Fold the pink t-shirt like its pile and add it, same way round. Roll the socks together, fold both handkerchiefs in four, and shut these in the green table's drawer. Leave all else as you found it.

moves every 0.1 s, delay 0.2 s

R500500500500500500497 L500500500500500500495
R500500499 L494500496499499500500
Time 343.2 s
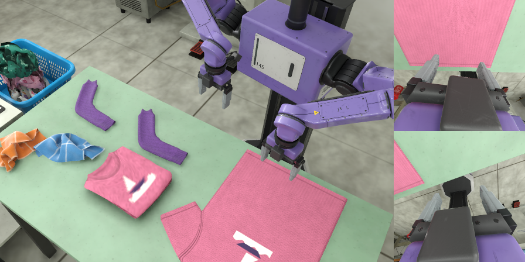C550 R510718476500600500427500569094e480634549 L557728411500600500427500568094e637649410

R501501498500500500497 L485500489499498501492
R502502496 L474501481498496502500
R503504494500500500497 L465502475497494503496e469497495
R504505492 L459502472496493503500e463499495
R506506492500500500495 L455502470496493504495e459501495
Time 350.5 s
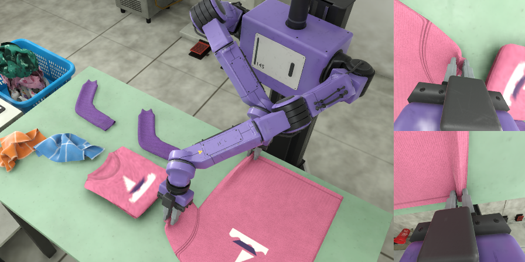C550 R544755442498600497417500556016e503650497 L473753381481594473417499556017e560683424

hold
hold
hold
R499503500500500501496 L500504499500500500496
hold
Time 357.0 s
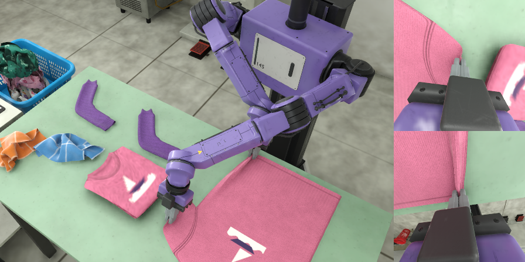C550 R544754442498600497417500556006e504649497 L474753381482594473417500556003e560682424

R500475500500498500500 L508473495499498501500
R500472500500498500500e494491510 L509471493498498501500
R500472500500498500500e493491510 L510469491498497501500
R500472500500497500500 L511469491498497501500
R499473500500496500500 L513468489499497501500
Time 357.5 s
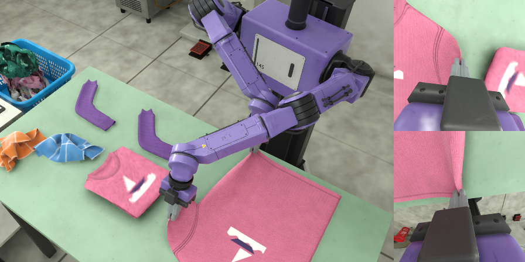C550 R544744442498600497416500554004e501645502 L477742378481593470416500554003e566672421

R499473499500496500500 L515468488498496502500
R498473498500494501500 L518467483498494502500
R497473497500492501500 L521466479498492502500
R495473497499490502500e494496508 L524465474498490502500e520483493
R494473496498489502500 L527464472498489503500
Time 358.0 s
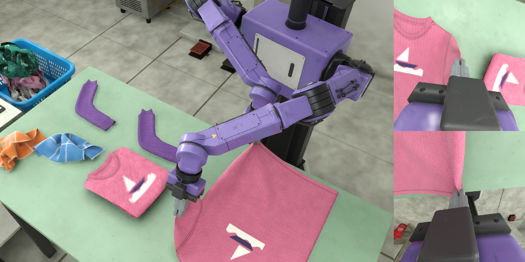C550 R543731441498600496412500548004e500640506 L483728372480592466412499548003e573661418

R493473495498488502500 L529463470497488503500
R492473494498487503500 L531462470497487503500
R491473494497487503500 L532463471497487503500
R490473493497487503500 L533464473497486504500
R489473492496487504500e492499508 L533465475497486505500e525483497
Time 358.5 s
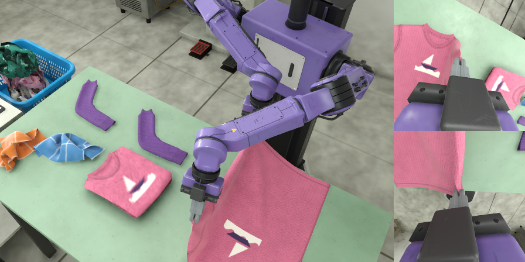C550 R540719439496600493405498531004e497638510 L496711359483589459405496532003e582653416

R486472491496486505500 L534465476496486506500
R483471489494485507500 L536465477496485507500
R479470486493484509500 L537464477495484508500
R477469484492484510500 L538463477495484509500
R475469483491483511500 L537464477495484509500
